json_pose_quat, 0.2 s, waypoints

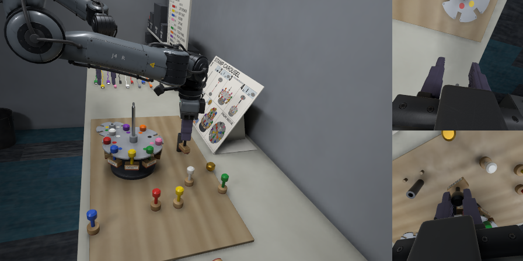R 403 -169 141, 1 -1 -100, -11 -99 0, 21. L 143 204 169, 0 0 -100, -98 -20 0, 42. Base. Camera 246 -852 537, 23 85 -48, 97 -20 11
{"right": {"position": [0.403, -0.169, 0.141], "rotation": [0.002, 0.998, -0.056, 0.003], "gripper": 0.021}, "left": {"position": [0.143, 0.204, 0.169], "rotation": [0.001, 0.773, -0.634, 0.001], "gripper": 0.042}, "base": [0.000, 0.000, 0.000]}

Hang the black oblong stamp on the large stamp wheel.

{"right": {"position": [0.373, -0.121, 0.141], "rotation": [-0.001, 1.000, -0.019, -0.001], "gripper": 0.000}, "left": {"position": [0.143, 0.203, 0.169]}}
